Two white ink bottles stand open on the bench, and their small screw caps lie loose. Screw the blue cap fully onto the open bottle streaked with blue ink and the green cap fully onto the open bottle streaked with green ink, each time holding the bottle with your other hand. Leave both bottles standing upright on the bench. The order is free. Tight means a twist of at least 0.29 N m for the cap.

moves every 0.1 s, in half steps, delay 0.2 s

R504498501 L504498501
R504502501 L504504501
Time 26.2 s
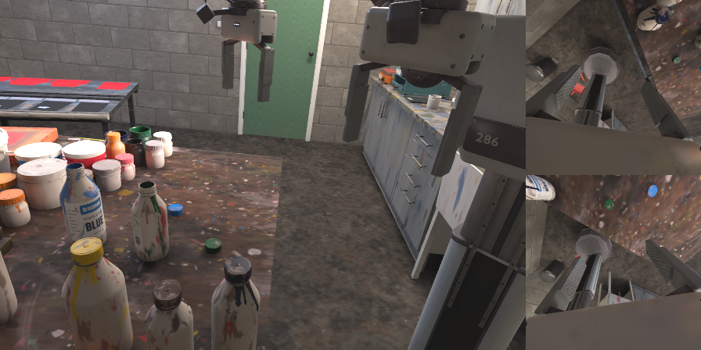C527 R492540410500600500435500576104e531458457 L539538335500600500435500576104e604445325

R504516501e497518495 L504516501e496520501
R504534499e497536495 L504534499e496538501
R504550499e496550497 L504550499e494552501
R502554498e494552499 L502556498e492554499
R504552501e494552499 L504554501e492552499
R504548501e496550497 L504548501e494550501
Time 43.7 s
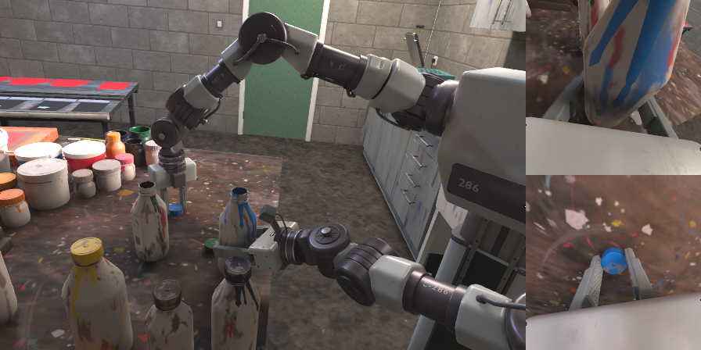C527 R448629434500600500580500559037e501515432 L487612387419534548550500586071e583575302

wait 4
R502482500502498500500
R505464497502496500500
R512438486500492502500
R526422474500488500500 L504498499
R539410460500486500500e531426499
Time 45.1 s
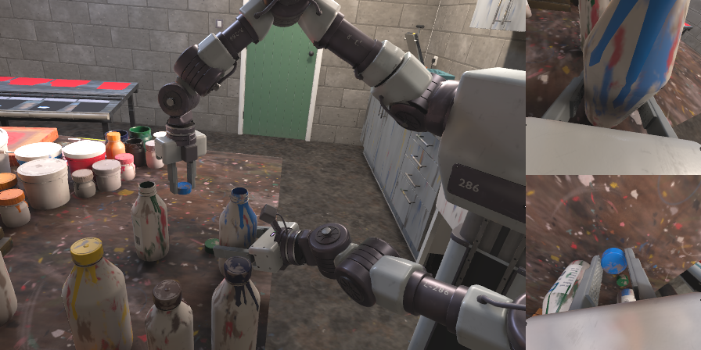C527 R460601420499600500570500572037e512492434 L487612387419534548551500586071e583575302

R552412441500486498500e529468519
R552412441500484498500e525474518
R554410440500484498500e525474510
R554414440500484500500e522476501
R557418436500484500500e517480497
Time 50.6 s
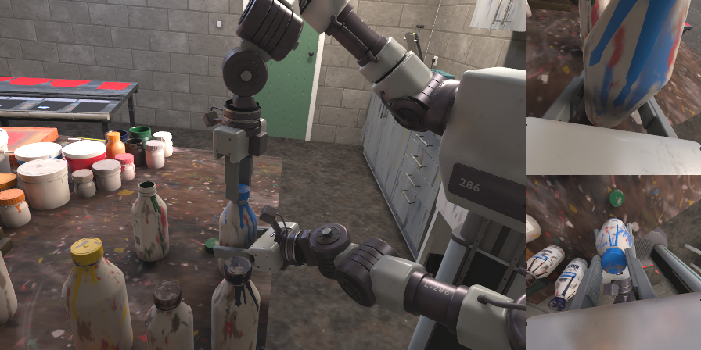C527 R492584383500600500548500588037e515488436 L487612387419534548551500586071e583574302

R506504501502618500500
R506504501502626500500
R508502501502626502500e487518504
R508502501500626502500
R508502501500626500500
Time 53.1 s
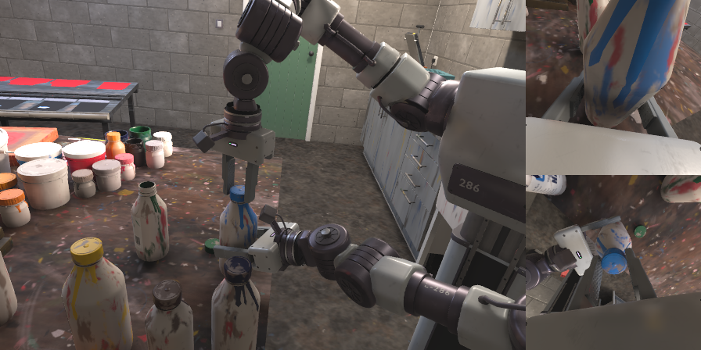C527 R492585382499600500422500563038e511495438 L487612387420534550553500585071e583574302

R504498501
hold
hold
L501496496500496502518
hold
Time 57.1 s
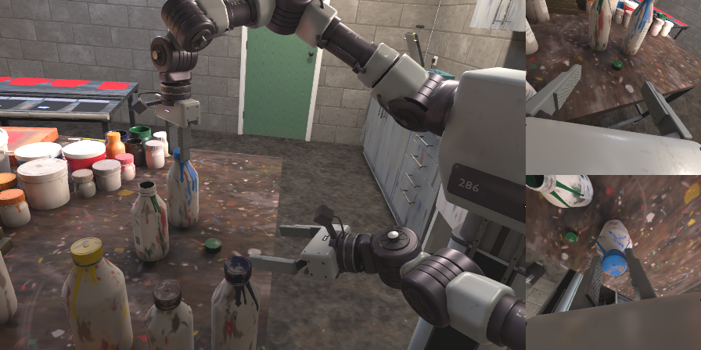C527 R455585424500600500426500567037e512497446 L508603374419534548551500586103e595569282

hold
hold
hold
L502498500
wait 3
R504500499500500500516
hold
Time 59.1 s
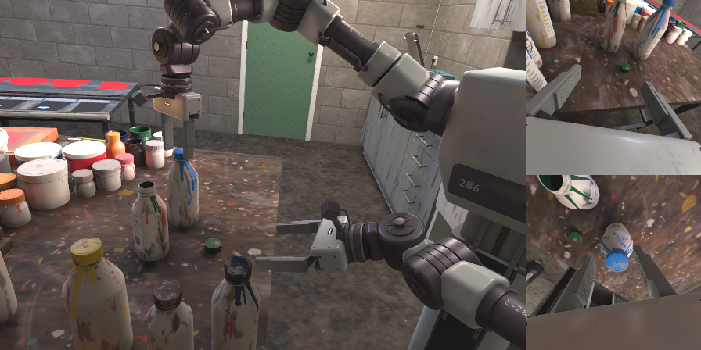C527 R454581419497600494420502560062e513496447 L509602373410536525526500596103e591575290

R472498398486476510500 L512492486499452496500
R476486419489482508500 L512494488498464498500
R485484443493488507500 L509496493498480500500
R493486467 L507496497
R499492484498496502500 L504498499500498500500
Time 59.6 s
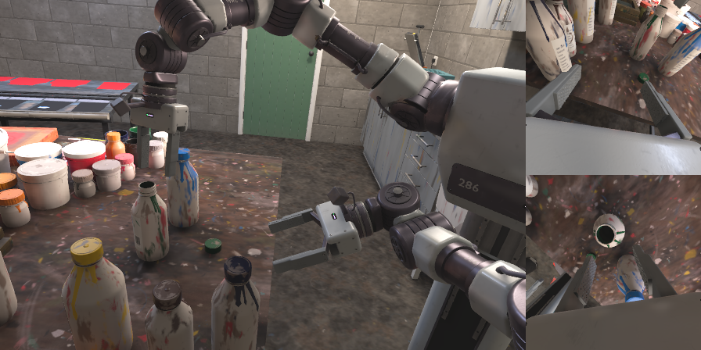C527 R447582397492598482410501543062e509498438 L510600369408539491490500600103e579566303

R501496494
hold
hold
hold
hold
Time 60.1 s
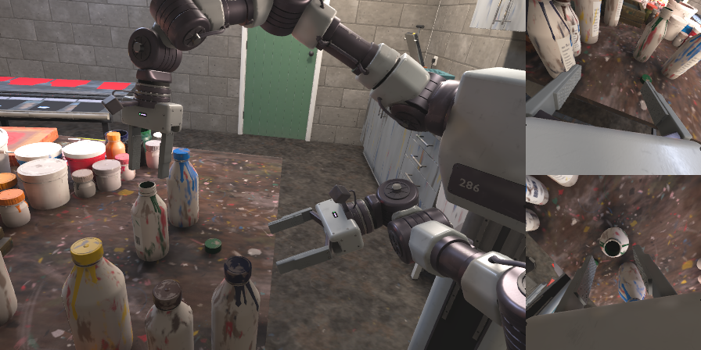C527 R446581394492598481409501541062e509498436 L511600369409539489488500599103e579566304

hold
R505510497
R503526492
R502538490
R500542490
R499536492
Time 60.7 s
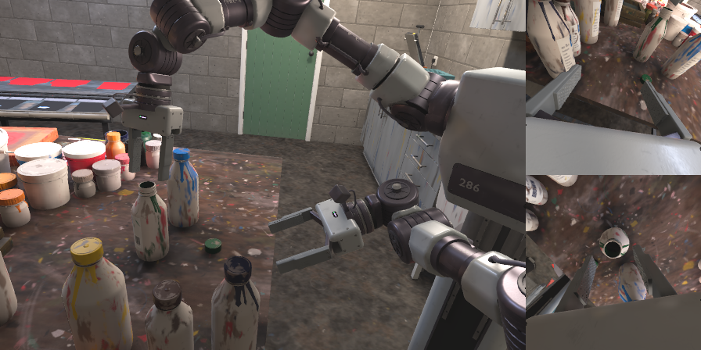C527 R446585393492598481409501541062e508500436 L511600369409539489489500599103e579566303

R503528492
R503514494
hold
hold
R504496501500500502460
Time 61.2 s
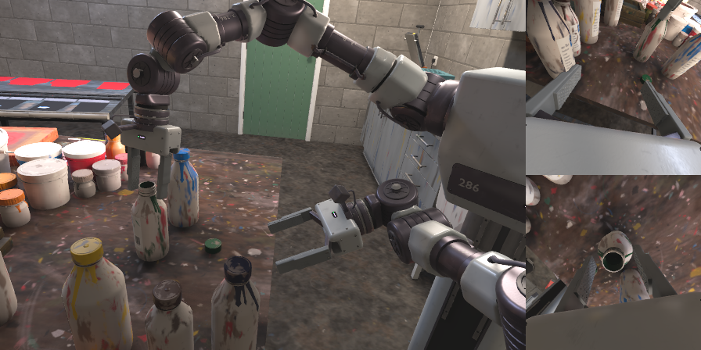C527 R446591391492598481409501541062e506503435 L511600369409539489488500599103e579566303

R504498501500500502460
R504498501500500500460
R504498501500500500462
hold
hold
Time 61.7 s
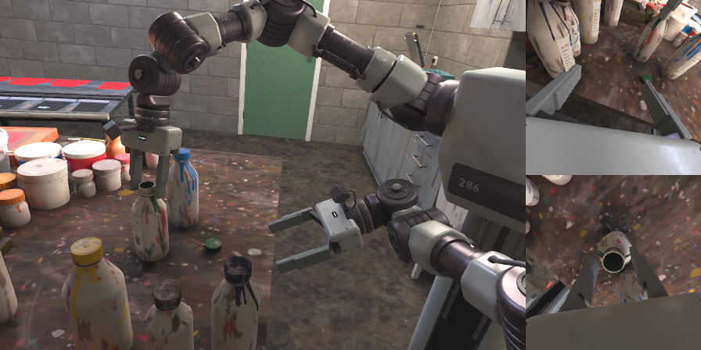C527 R446591391492598481409500541039e506503436 L511600369409539489489500599103e579566303

hold
hold
hold
hold
R504484501
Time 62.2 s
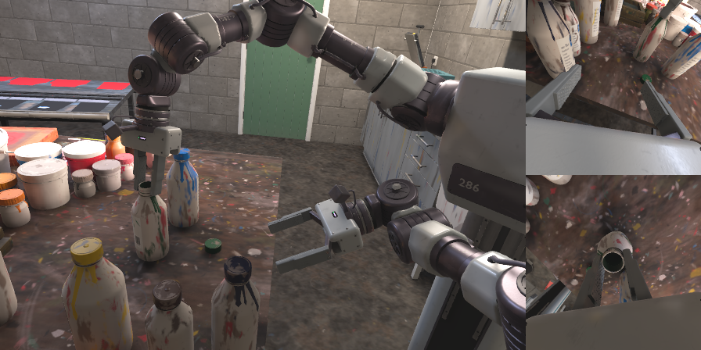C527 R446591391492598481409500541031e506503436 L511600369409539489489500599103e579566303

R506472499
R522462487500494500500
R546462477500484500500
R573472461500474500500
R590484456500468500500
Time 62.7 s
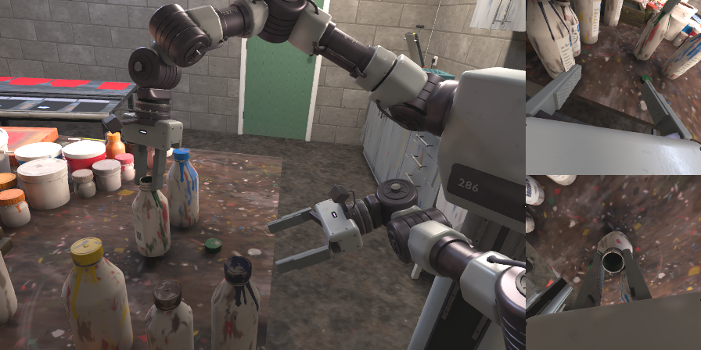C527 R449587389493598480407500537031e508500436 L510600369409539489489500599103e579566303

R601494449500464500500
R601496449498464500500
R604498448498464500500
R601496449500464498500
R601496449500464498500
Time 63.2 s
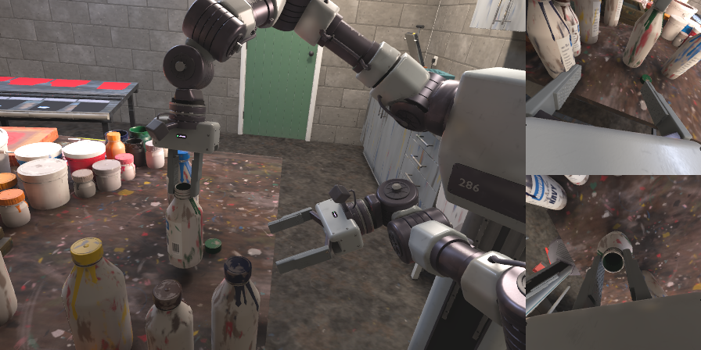C527 R474585377498598479400500506031e512495440 L510600369409539489489500599103e579566303

R593494452500466500500
R582498458500470500500
R566502468500474500500
R542512480 L504498501
R522520489498494500500
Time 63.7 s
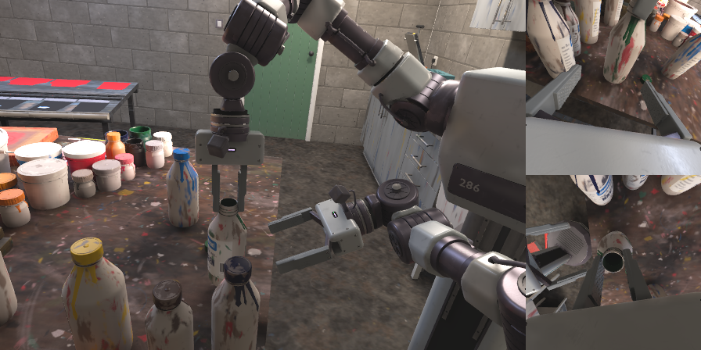C527 R492586368503598480402500483031e513491436 L511600369409539489488500599103e579566304

R511526498
R506526501500498500522
R504516501
hold
hold
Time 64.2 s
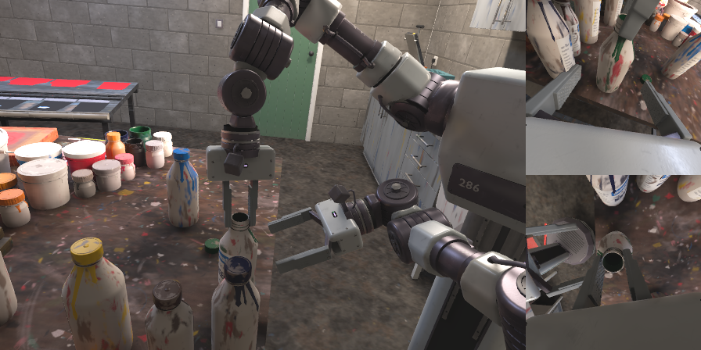C527 R494592366504598479402500479031e511493435 L510600369409539489489500599103e579566304

hold
hold
hold
hold
hold
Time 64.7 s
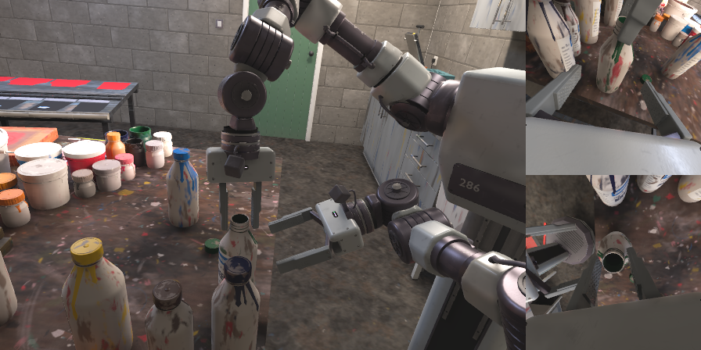C527 R494591366504598479402500479053e511493434 L511600369409539489489500599103e579566304

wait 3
R504482501502490502500
R501468504503474505500
R496462514504452511500e513480496
R492476527506434515500e503496505
R482516548508424515500e493514509
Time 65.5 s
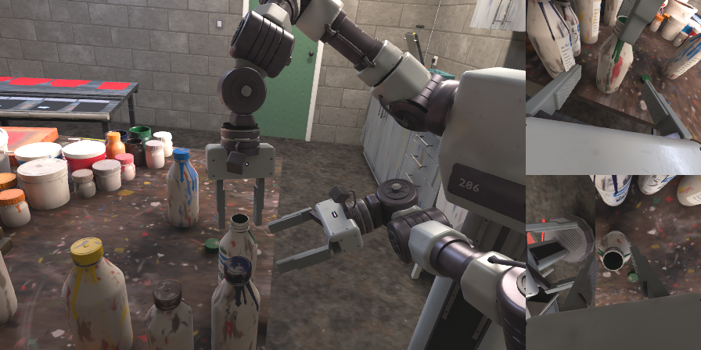C527 R494587367504598482407497464053e513490434 L511600369409539489489500599103e579566304

R472554562508420513500e485526508
R466582574510418512500
R466586576508416511500
R467588578510414512500
R470584576511414510500
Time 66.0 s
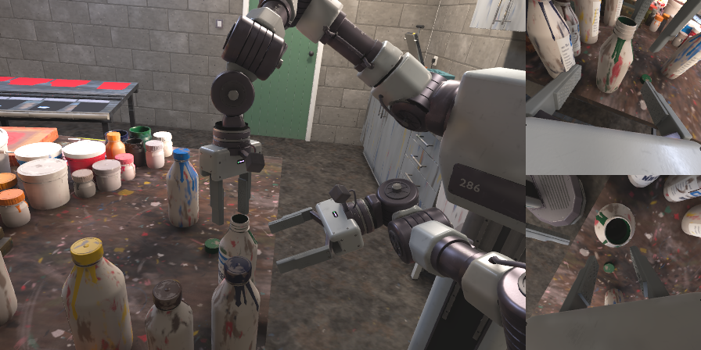C527 R488597380503599490443493418053e510496437 L510600369409539489489500599103e579567304

R473574567509422507500
R477564557507434505500
R483548544506452503500
R489530529506468503500
R496512514502482502500
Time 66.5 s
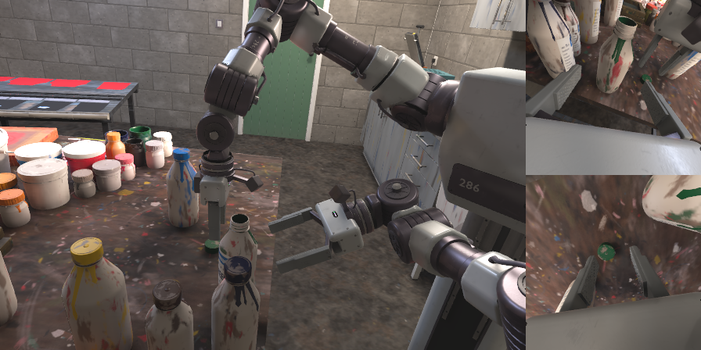C527 R480617397501600498507498400053e507503436 L511600369409539489489500599103e579566303

hold
hold
hold
hold
R500512498 L492504499
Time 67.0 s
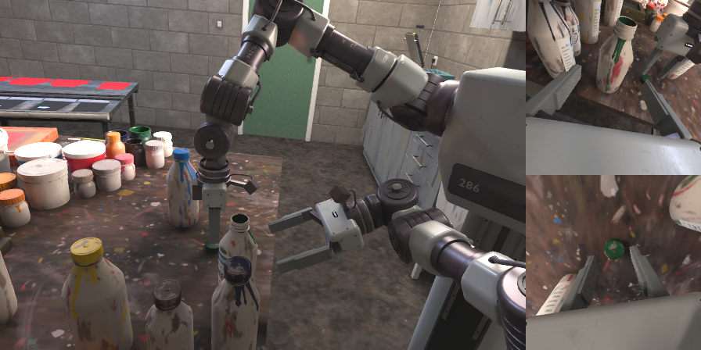C527 R479619399500600499515499401053e506503436 L511600369409539489489500599103e579566303

R500524498502500500500 L478510497
R500536500 L460520496
R500538498 L446526493
R502536500 L436530492
R502528500 L436528492
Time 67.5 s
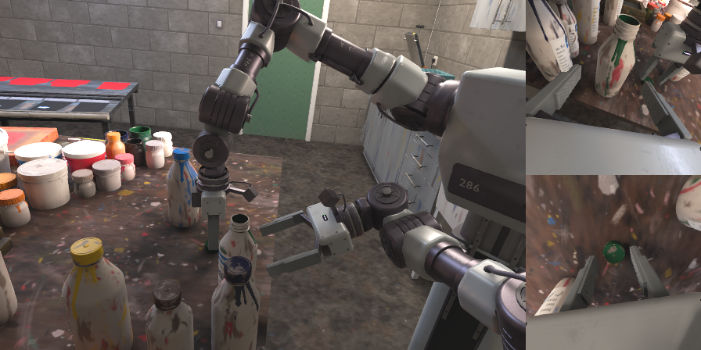C527 R478625398500600500515500401053e504507433 L503604368409539489488500599103e581573305

L442526495
L452520496
R504498499 L466514497
L476510496
L488504498
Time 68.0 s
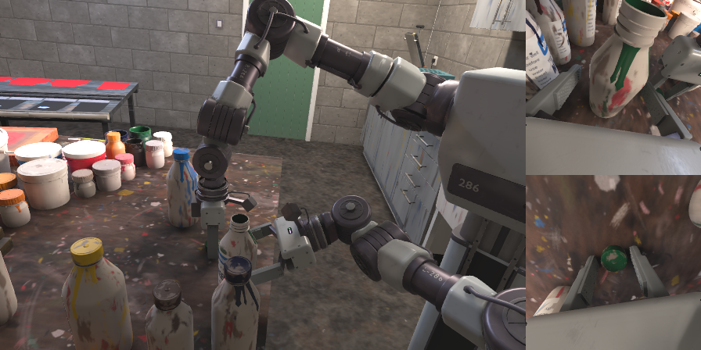C527 R478629398500600500515500401053e503510433 L489610367409539489488500599103e583581309

hold
hold
R502498500502500500472 L504498501500500500460
L502498500500500500460
L502498500500500500460
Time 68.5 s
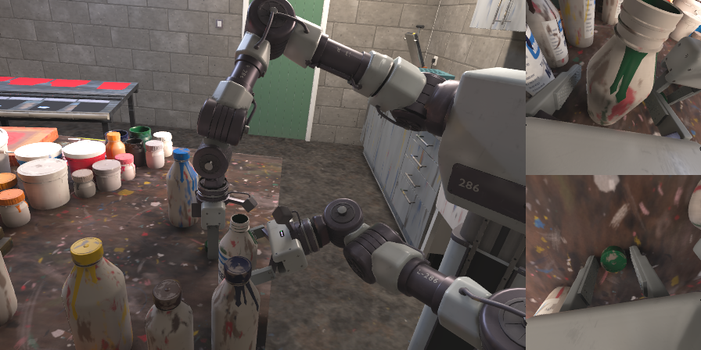C527 R478629398500600500515500401053e503510432 L488611367409539489488500599103e583582310

L502498500500500500460
L504498501500500500467
hold
hold
hold
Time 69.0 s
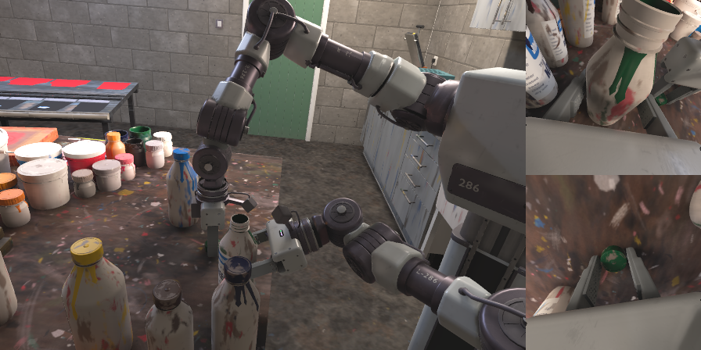C527 R478629398500600501515501401038e503510432 L487611367409539489488500599068e583582310

hold
hold
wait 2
R504482501500488502500
R504462499500470500500
R505432493500442500500
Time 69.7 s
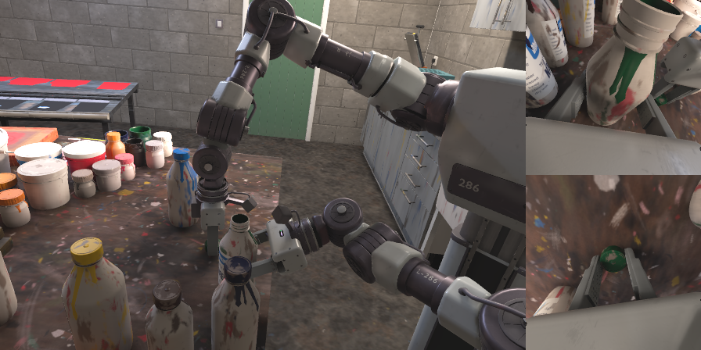C527 R478629398500600501517501401037e503509432 L487611367409539489488500599068e583582310

R508412487500422500500e523448506
R511396480500406500500e528446513
R516390474500398500500e527454519
R517386472500394500500e526458512
R517386470500394498500e523462510
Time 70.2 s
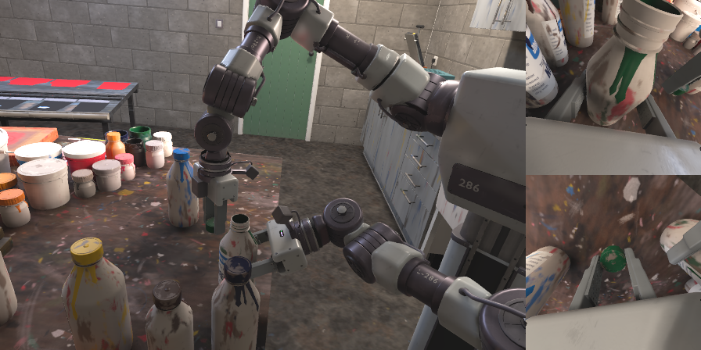C527 R480605394499600500579501438037e509497435 L488611367409539489488500599068e583582310

R517388470500396498500e522464501
R517388468500394500500e524462492
R520394463500394500500e521468485
R523404455502394500500e514474474
R530428438502394500500e510476453
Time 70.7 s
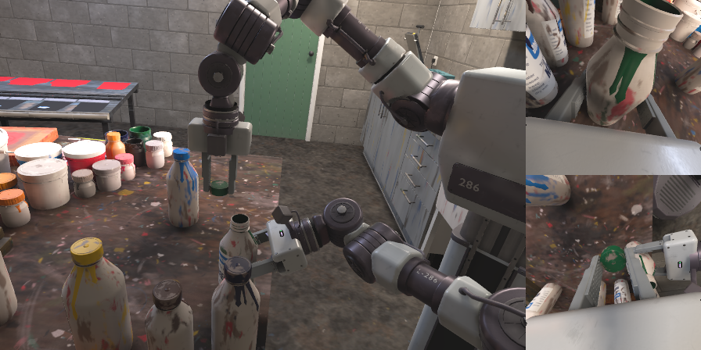C527 R484579386499600499598501521037e516487437 L488611367409539489488500599068e583582310

R539454423500394500500e504484440
R539482419500404498500e498492437
R535502431500416498500e488510447
R523516457500438500500e483516465
R513524480498458500500 L502498500
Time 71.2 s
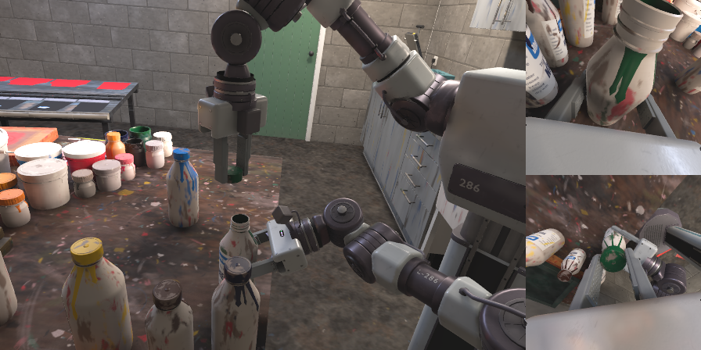C527 R492572370500600500553500585037e517484426 L488611366409539489488500599068e583582310

R507518495498478500500
hold
hold
hold
hold
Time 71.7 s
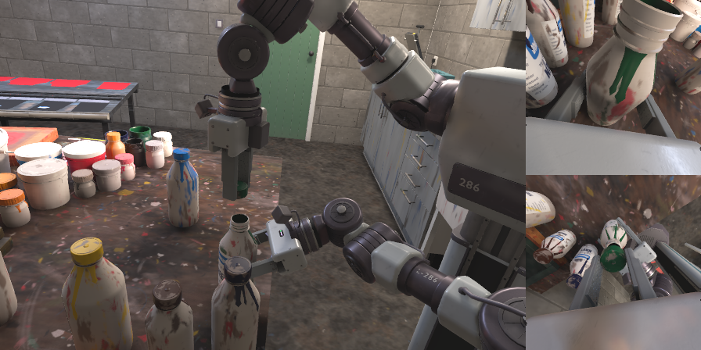C527 R492575368500600499541501591037e515486424 L487611367409539489488500599068e583582310

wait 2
R506512499
R511526496
R513540494
R513542492
R511538494502500500500
R507528497
